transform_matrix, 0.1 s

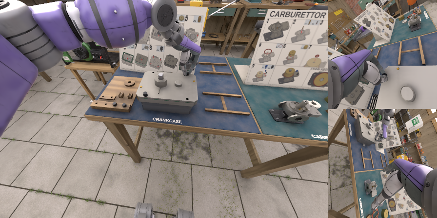R 348 -385 242, 27 -32 -91, 76 65 0, 96, tips 15 -12 123, 21 106 124, 4 106 125, -13 107 122. L 597 -34 104, 2 -4 -100, -57 82 -4, 1, tips 17 -35 124, 16 -58 125, 6 -44 64, -10 -42 56. Base. Camera 186 10 354, 63 8 -77, 13 -99 0
right matrix: -0.584 0.764 0.274 0.348 0.693 0.645 -0.322 -0.385 -0.423 0.002 -0.906 0.242; gripper: 0.096; thumb: 0.015 -0.012 0.123; index: 0.021 0.106 0.124; middle: 0.004 0.106 0.125; ring: -0.013 0.107 0.122
left matrix: -0.821 -0.570 0.024 0.597 -0.571 0.820 -0.035 -0.034 0.001 -0.042 -0.999 0.104; gripper: 0.001; thumb: 0.017 -0.035 0.124; index: 0.016 -0.058 0.125; middle: 0.006 -0.044 0.064; ring: -0.010 -0.042 0.056
base: 0.000 0.000 0.000

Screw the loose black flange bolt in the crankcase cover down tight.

right matrix: -0.584 0.764 0.273 0.348 0.693 0.645 -0.322 -0.386 -0.423 0.001 -0.906 0.242
left matrix: -0.977 -0.211 0.008 0.598 -0.212 0.976 -0.045 -0.034 0.002 -0.046 -0.999 0.104; thumb: 0.016 -0.051 0.119; index: 0.019 -0.042 0.119; middle: 0.006 -0.045 0.063; ring: -0.010 -0.043 0.056
